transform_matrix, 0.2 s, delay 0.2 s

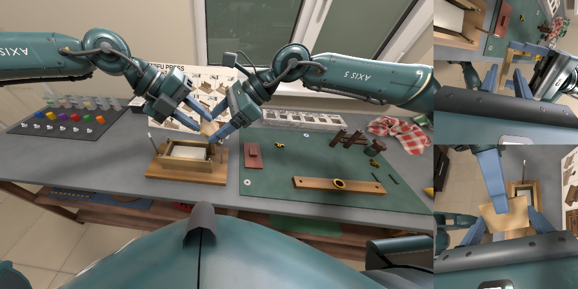R 403 -19 242, 1 71 -70, 100 -1 1, 82. L 404 8 260, -2 -70 -71, -1 -71 70, 32. Base. Camera 110 -7 481, 69 -6 -72, -8 -100 0
right matrix: 0.000 1.000 0.009 0.403 0.701 -0.007 0.714 -0.019 0.714 0.006 -0.701 0.242; gripper: 0.082
left matrix: 1.000 -0.009 -0.021 0.404 -0.022 -0.714 -0.700 0.008 -0.009 0.700 -0.714 0.260; gripper: 0.032
base: 0.000 0.000 0.000

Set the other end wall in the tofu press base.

right matrix: 0.000 1.000 0.010 0.403 0.700 -0.007 0.714 -0.019 0.714 0.007 -0.700 0.242; gripper: 0.072
left matrix: 1.000 -0.009 -0.021 0.403 -0.021 -0.714 -0.700 0.008 -0.008 0.700 -0.714 0.259; gripper: 0.002
